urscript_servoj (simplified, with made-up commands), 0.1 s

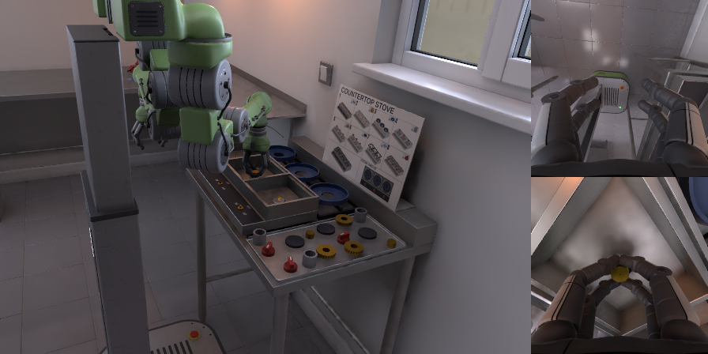R joints -50 7 75 10 143 111 -126, 404 183 69, 0 0 -100, 76 -66 1, 0, tips 19 -5 146, 18 7 145, -18 7 146, -18 -5 146. L joints 88 -63 90 85 122 145 -143, 90 454 120, 0 0 -100, 100 6 0, 60, tips 18 38 147, 18 -38 146, -18 -38 146, -18 38 146. Torso joints 739. Base. Camera -204 -1093 728, 41 80 -43, 90 -43 5
right: servoj([-0.8690, 0.1241, 1.3014, 0.1705, 2.5025, 1.9460, -2.1912])
right: rq_move(255)
right: set_thumb([0.019, -0.005, 0.146])
right: set_index([0.018, 0.007, 0.145])
right: set_middle([-0.018, 0.007, 0.146])
right: set_ring([-0.018, -0.005, 0.146])
left: servoj([1.5349, -1.0934, 1.5638, 1.4752, 2.1289, 2.5371, -2.4898])
left: rq_move(135)
left: set_thumb([0.018, 0.038, 0.147])
left: set_index([0.018, -0.038, 0.146])
left: set_middle([-0.018, -0.038, 0.146])
left: set_ring([-0.018, 0.038, 0.146])
set_torso([0.739])
set_base([0.000, 0.000, 0.0000])

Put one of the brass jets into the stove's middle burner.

right: servoj([-0.8671, 0.1237, 1.2447, 0.2574, 2.4781, 1.9950, -1.7303])
right: set_thumb([0.019, 0.002, 0.143])
right: set_index([0.018, -0.002, 0.141])
right: set_middle([-0.018, -0.003, 0.141])
right: set_ring([-0.018, 0.004, 0.141])
left: rq_move(134)
left: set_index([0.018, -0.039, 0.147])
left: set_middle([-0.018, -0.039, 0.147])
left: set_ring([-0.018, 0.039, 0.147])
